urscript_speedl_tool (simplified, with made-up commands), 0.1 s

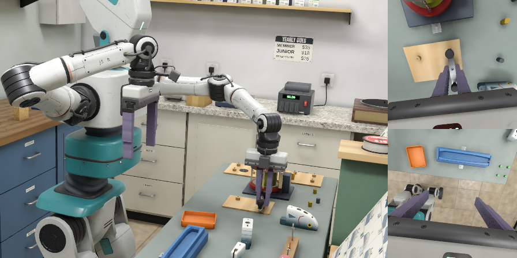R -119 383 1358, 0 100 0, -33 0 -94, 128. L 255 623 1649, 0 100 0, 95 0 -30, 17. Base. Camera 654, 1 23 97, 100 -5 0

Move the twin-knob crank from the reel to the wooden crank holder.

right: speedl(in_tool([0.000, 0.000, 0.000, 0.00, 0.00, 0.00]), a=5)
right: rq_move(0)
left: speedl(in_tool([-0.001, -0.001, 0.004, 0.00, 0.00, 0.00]), a=5)
left: rq_move(195)
set_base([0.000, 0.000, 0.00])
